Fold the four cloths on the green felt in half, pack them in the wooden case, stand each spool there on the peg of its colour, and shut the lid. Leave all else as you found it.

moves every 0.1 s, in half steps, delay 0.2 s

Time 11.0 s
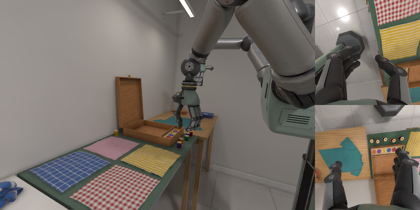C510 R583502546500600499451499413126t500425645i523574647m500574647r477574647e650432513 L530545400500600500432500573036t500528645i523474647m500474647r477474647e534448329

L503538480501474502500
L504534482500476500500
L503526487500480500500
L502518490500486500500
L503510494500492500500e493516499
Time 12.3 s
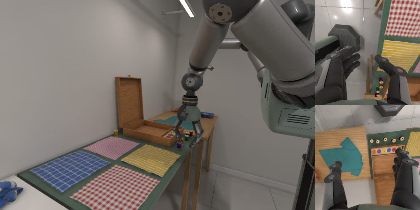C510 R583502546500600499451499413126t500425645i523574647m500574647r477574647e650432513 L530558394500600500413500549036t500528645i523474647m500474647r477474647e529458326

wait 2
R504498498
R506498499
R510498502499502503500
R514498506498504505500
R521498510497504506500e520502503
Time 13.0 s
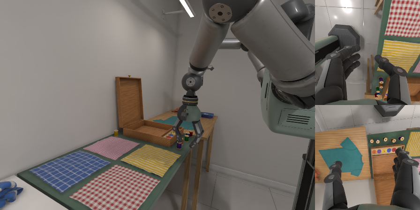C510 R584502547499600499450499413126t500425645i523574647m500574647r477574647e652432513 L530558394500600500413500549036t500528645i523474647m500474647r477474647e529458325

R524498512495506507500e523500501
R527498513495508507500e531504507
R531500513494508510500e540508511
R536504513490508512500e548512509
R538506512489508514500e552514509
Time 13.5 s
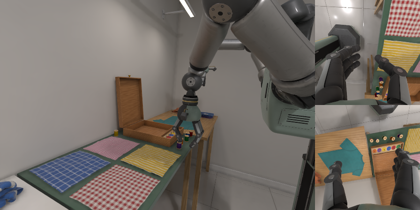C510 R589502550493600495446492416126t500425645i523574647m500574647r477574647e658433514 L530558394500600500413500549036t500528645i523474647m500474647r477474647e529458325

R539508509488508515500e556518512
R537514506486508516500e559524514
R535520502484508517500e559530514 L501498497
R534524496482508518500e562538515
R528526490479506520500e563546517
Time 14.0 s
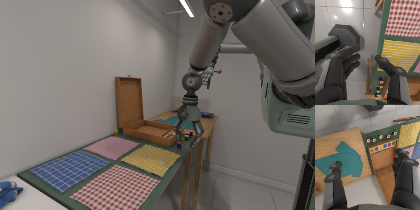C510 R599505553478596484442474423126t500425645i523574647m500574647r477574647e675437517 L531558394500600500413500549036t500528645i523474647m500474647r477474647e529458325

R521530484478504523500e561552518
R516536478476502524500e559562519
R509542473476500524500e553570520
R500546469476498524500e544580524
R491548464475496522500e534588527
